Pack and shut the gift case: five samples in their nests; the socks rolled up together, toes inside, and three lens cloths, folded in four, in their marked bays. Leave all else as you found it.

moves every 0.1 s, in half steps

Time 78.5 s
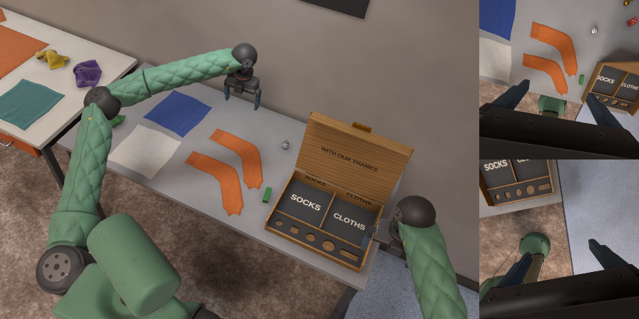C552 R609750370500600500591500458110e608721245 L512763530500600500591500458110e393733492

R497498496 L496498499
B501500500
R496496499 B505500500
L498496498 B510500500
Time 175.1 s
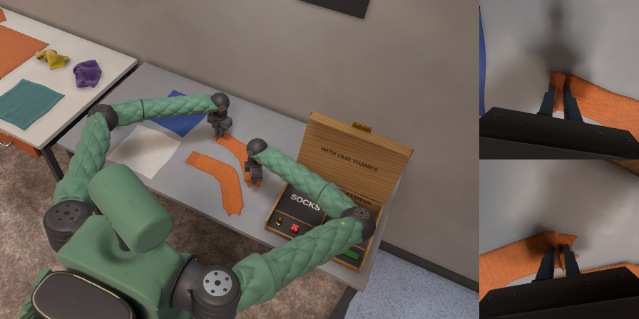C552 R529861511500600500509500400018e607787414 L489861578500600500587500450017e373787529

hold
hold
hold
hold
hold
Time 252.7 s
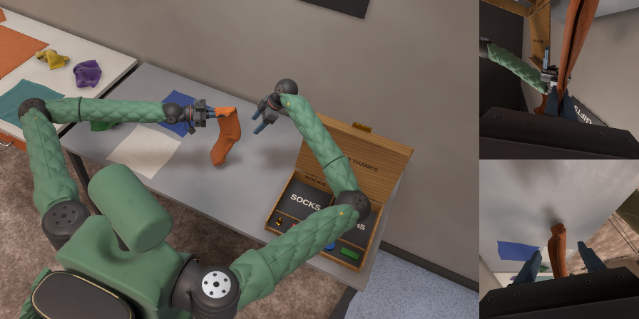C552 R526798536450587496507500400070e602776423 L499781536600501506494499600006e319771515

L502496489496502499500e508566500
Le511520504
hold
hold
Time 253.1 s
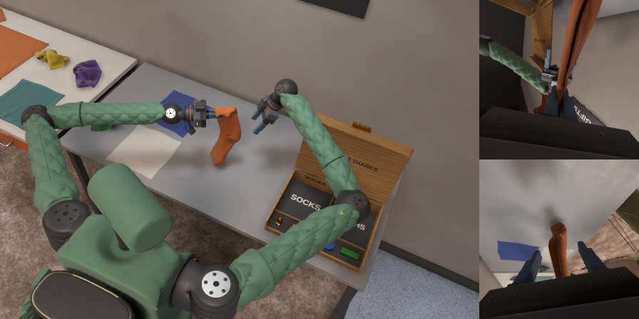C552 R526798536450587496507500400070e602776423 L498781535600501505495501600006e318777514

hold
hold
hold
hold
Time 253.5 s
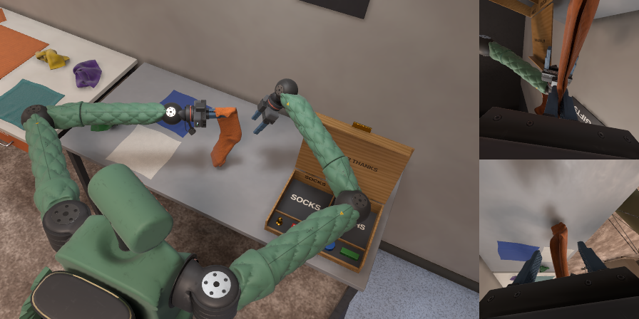C552 R526798536450587496507500400070e602776423 L499781535600501505495501600006e319777514

hold
hold
hold
hold
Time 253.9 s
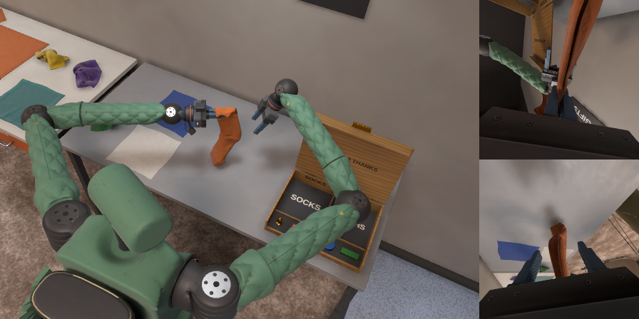C552 R526798536450587496507500400070e602776423 L499781535600501505495501600006e319777514

hold
hold
hold
hold
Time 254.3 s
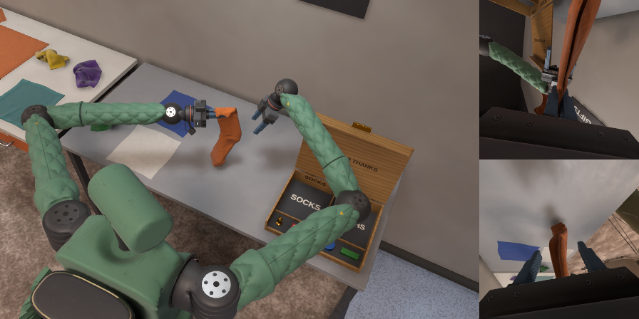C552 R526798536450587496507500400070e602776423 L499781535600501505495501600006e319777514

hold
hold
hold
hold
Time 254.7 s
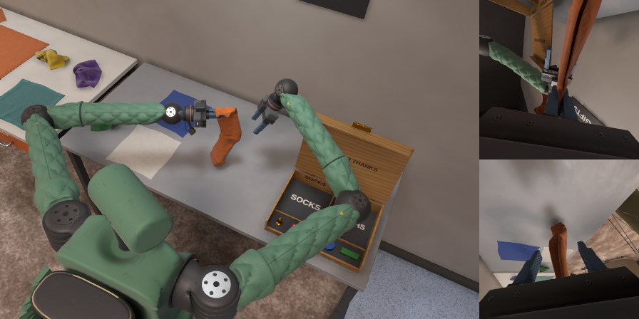C552 R526798536450587496507500400070e602776423 L499781535600501505495501600006e319777514

hold
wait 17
R502484498502500498497
R504468497500500492500
R505446497501500485494
